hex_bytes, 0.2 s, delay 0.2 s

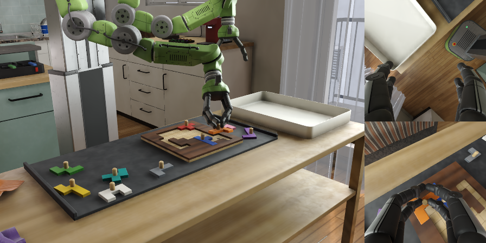R 113 396 1154, 6 77 -64, -99 -1 -11, 0, tips 18 -5 146, 18 8 146, -18 12 147, -18 -13 147. L 205 269 1656, 3 99 -12, -100 4 6, 126, tips 18 74 147, 18 -74 147, -18 -74 147, -18 74 147. Base. Camera 484, -1 32 95, 100 2 0

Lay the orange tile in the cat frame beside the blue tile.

8007FA80A800800800FFF800800800800800800800800800800800800800800800800800800000800800800800800800800800800800800800800800800
